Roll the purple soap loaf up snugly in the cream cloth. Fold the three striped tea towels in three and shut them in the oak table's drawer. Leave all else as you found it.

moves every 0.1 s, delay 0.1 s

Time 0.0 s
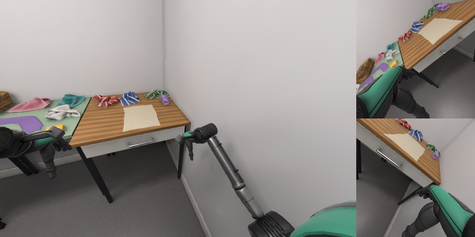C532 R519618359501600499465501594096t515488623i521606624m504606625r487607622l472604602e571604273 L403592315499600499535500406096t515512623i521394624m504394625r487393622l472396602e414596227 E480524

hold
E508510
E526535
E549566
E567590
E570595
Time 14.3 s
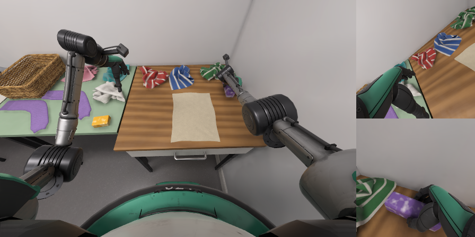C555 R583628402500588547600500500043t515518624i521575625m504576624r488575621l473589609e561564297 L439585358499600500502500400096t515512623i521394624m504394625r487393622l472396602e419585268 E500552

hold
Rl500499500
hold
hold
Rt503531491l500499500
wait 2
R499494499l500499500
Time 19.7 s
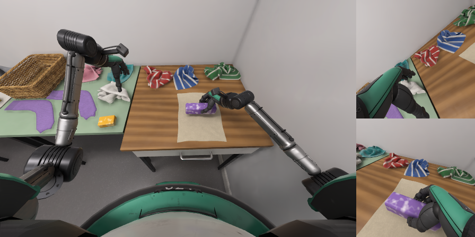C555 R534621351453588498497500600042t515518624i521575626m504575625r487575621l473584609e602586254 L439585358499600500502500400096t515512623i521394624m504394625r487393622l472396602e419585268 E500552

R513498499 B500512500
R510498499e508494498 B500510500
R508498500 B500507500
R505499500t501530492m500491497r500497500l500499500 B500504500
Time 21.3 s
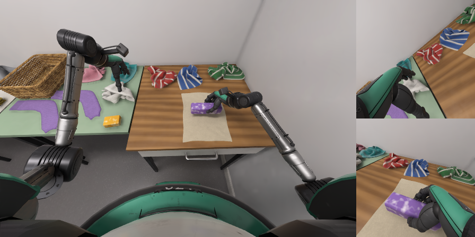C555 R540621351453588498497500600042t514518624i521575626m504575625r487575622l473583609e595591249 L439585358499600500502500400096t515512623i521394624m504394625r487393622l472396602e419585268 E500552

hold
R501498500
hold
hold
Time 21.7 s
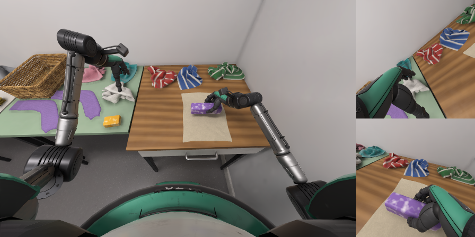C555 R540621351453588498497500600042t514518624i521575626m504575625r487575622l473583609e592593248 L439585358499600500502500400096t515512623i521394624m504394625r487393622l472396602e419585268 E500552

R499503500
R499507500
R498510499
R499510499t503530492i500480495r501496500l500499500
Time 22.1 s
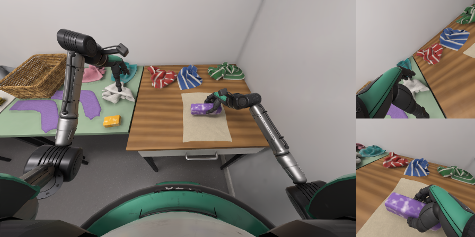C555 R540623351453588498497500600042t514518624i521575626m504575625r487575622l473583609e592594248 L439585358499600500502500400096t515512623i521394624m504394625r487393622l472396602e419585268 E500552

R498510499
R499509499
R499505499
hold
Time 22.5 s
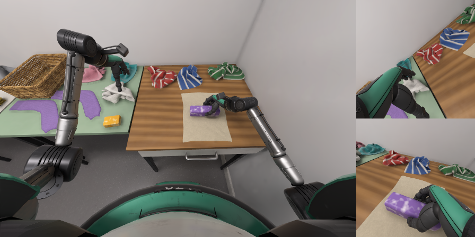C555 R539627351453588498497500600042t515518624i521575626m504575625r488575622l473582609e591594247 L439585358499600500502500400096t515512623i521394624m504394625r487393622l472396602e419585268 E500552

hold
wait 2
R500499500t502523495i500485497m500494498l500499500
Rt501508499i500495499m500498499r500499500l500499500
Rt500499500i500501500m500501500r500501500l500501500
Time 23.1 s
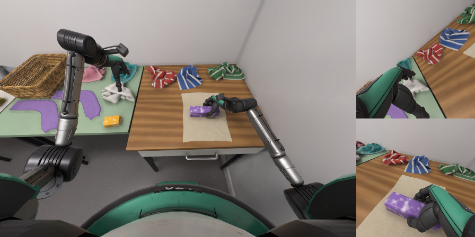C555 R539628351453588498497500600042t515518624i521575626m504575625r488575622l473582609e591594247 L439585358499600500502500400096t515512623i521394624m504394625r487393622l472396602e419585268 E500552

Rt500499500m500501500r500502500l500502500
Rt500499500i500502500m500502500r500502500l500503500
Rt500499500i500502500m500503500r500503500l500503500
Rt500495500i500506500m500506500r500506500l500506500
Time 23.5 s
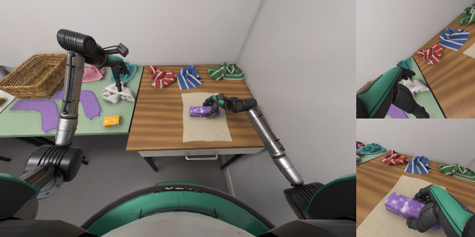C555 R539628351453588498497500600047t515515625i521576626m504576625r488576622l472584609e591594247 L439585358499600500502500400096t515512623i521394624m504394625r487393622l472396602e419585269 E500552

Rt500490499i500510499m500511500r500510500l500509498
Rt500491500i500509500r500509499
Rt500495500m500505501
Rt500499500i500502500m500501500l500500501
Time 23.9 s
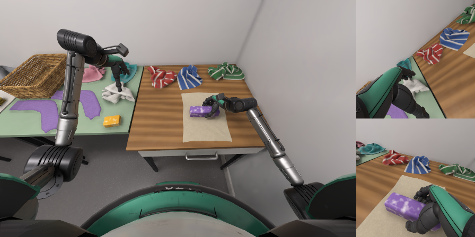C555 R539628351453588498497500600064t515507624i521586625m504586625r488586622l472592608e591594247 L439585358499600500502500400096t515512623i521394624m504394625r487393622l472396602e419585269 E500552

Rr500501500l500498501
Rl500496501
Rl500497501
hold
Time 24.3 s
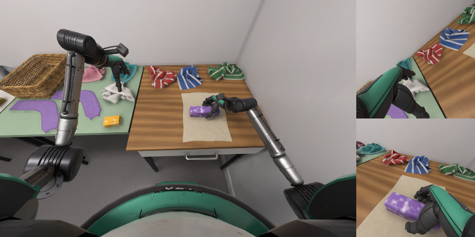C555 R539628351453588498497500600066t515506624i521588625m504587625r488588621l472590609e591594247 L439585358499600500502500400096t515512623i521394624m504394625r487393622l472396602e419585269 E500552

hold
R501491499500499498500
R503481499500498496500
R504475499501497495500
R504475499501497495500
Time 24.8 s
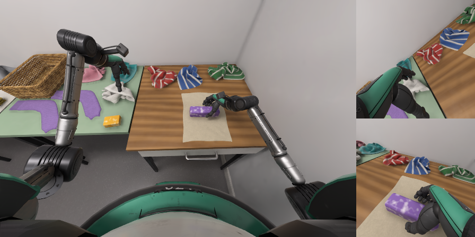C555 R540624351455589498496500600066t515506624i521588625m504587625r488588621l472590609e592594248 L439585358499600500502500400096t515512623i521394624m504394625r487393622l472396602e419585269 E500552

R504476499500498495500
R503478499500498495500
R502485500
hold
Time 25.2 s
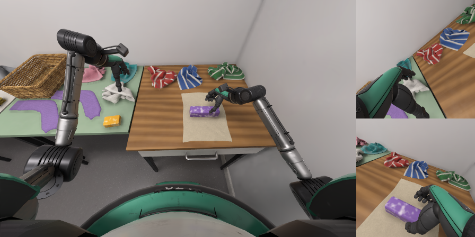C555 R542615350462592497493500600066t515506624i521588625m504587625r488588621l472590609e595591251 L439585358499600500502500400096t515512623i521394624m504394625r487393622l472396602e419585269 E500552

hold
hold
R502500496500499499500t500506500i500494500m500494500r500494500l500494500 L508504495500501500500t500495501i500505501m500506500r500506500l500504502
R503501492500499498500t500512500i500489500m500489500r500489500l500488500 L517509489500503500500t500489501i500511501m500511500r500511500l500508504
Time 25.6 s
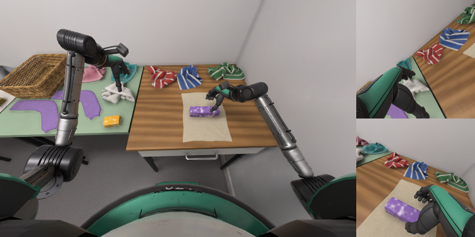C555 R542613350463593497492500600066t515506624i521587625m504587625r488588621l472590609e595591252 L439585358499600500502500400096t515512623i521394624m504394625r487393622l472396602e419585269 E500552

R506502486501498496500t500512500i500488500m500488500r500488500l500488500 L529515482501504500500t500489501i500512501m500512500r500512500l500508504
R508503482501497495500t500511500i500488500m500488500r500488500l500489500 L536519478501505500500t500488500i500512500m500512500r500512500
R509503480502497495500t500510500i500489500m500489500r500489500l500495500 L540522475501506500500t500488500i500511500m500512500r500512500l501506503
R509503481501498495500t500508500i500495500m500495500r500495500l500495500 L541522475500506499500t500488500i500511500m500512500r500512500l501510503
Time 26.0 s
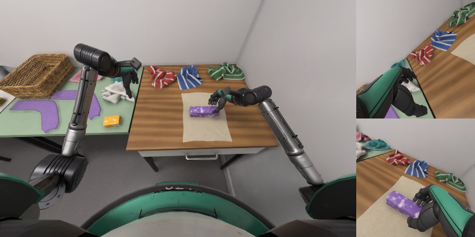C555 R545614344468595497488499599039t515519624i521573625m504573625r488574622l472575609e598590248 L452592351499600501495501400074t515498624i521410626m504408625r488408622l472404607e422590263 E500552

R509503481501498494500t500502500i500496500m500496500r500496500l500496500 L540522475500506499500t500487500i500511500m500512500r500512500l501514502
R508503481501497494500t500503500 L540521476501506499500t500488500i500512500m500512500r500512500l500515501
R508503481501497495500t501505499i500495499m500498500 L540521476501506500500t500490500i500512500m500512500r500512500l500511500
R509503481501497495500t500501500i500499500 L541521476501506500500t500491500i500511500m500511500r500511500l500511500
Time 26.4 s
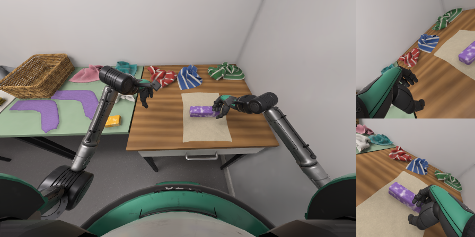C555 R549615337476597499485498599028t515525624i521568625m504568625r488568622l472570609e603588241 L469601341500600502487502401044t515483624i521424626m504424625r488423622l473421609e426595255 E500552

R509504480501497495500t501506499i500497500m500498500 L540522475500506500500t500492500i500506500m500505500r500505500l500505500
R509504481502497494500t500499500i500502500m500501500 L541522475500506499500t500497500i500503500m500504500r500503500l500504500
R508503481502498494500i500501500m500501500 L540522475500506499500t500497500i500501500l500502500
R508503481501498495500 L539521476501506499500t500495499i500505499m500503499
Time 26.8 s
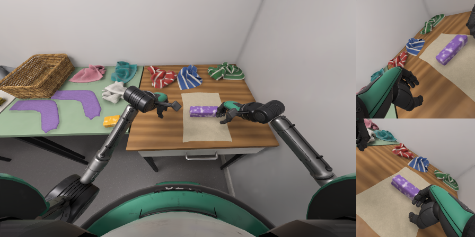C555 R553617329484599500481496598023t515529624i521566625m504567625r488568622l472570609e608585233 L486610331500600502478502402028t515475624i521432626m504432625r488431622l473428609e430599249 E500552

R508505482501498495500 L536520478501505499500t500498500i500501500m500501500r500501500
R508508483501497495500 L531520480500505500500
R507511485500497496500 L525518482500504500500m500499500
R506514486500498496500 L521516484500503500500t500501500i500499500
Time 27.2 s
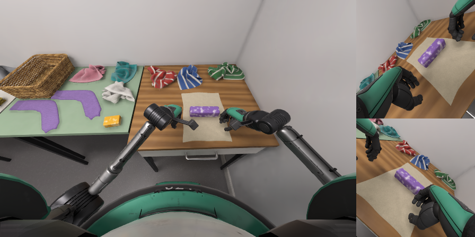C555 R557620322490600502477496597026t515527624i521567625m504568625r488568622l472570609e611581226 L500619322501600503471503404024t515473624i521434625m504433625r488432622l473430609e434601244 E500552

R505514487501499496500 L519516485500503500500
R504514486501498497500 L518516485500503500500
R505514486501498497500 L518515484500503499500
R506514486501498496500 L518514485500503499500
